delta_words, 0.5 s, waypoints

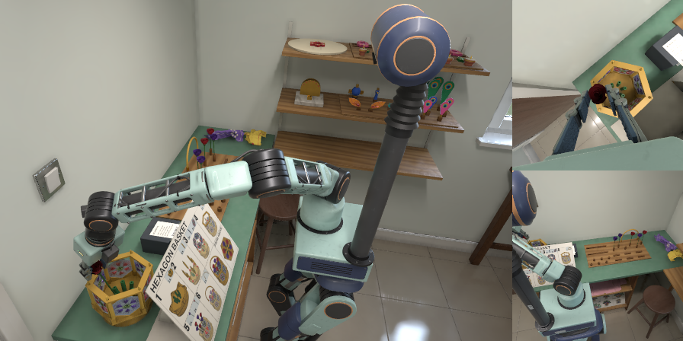R -389 735 596, -33 92 23, 56 0 83, 38. Base. Camera 970, 3 55 83, 100 -6 0

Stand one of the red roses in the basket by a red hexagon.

R right 2 down 12 away 2 close 6
